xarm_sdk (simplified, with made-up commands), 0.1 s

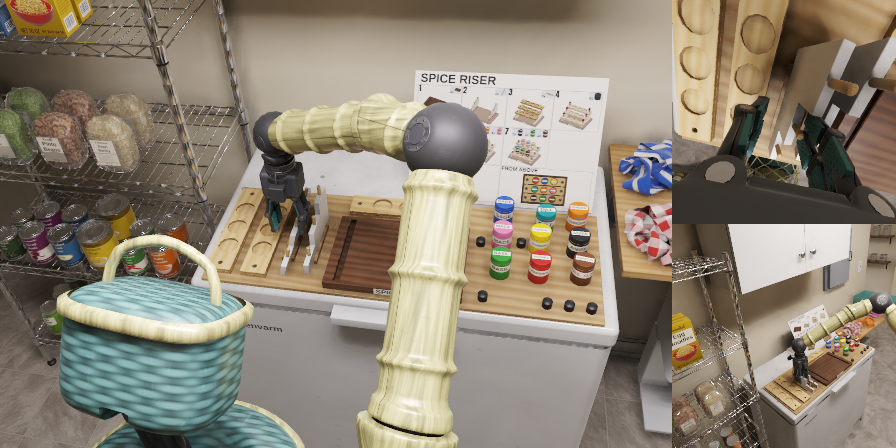R 772 29 87, -1 1 -100, -11 -99 0, 49. Camera -277 -271 1077, 72 14 -68, 11 -99 -8
arm.set_servo_cartesian([772.2, 29.2, 87.5, -179.7, 0.8, -6.4])
arm.set_gripper_position(372)

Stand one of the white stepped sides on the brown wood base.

arm.set_servo_cartesian([771.5, 29.9, 70.2, -179.7, 0.6, -6.3])
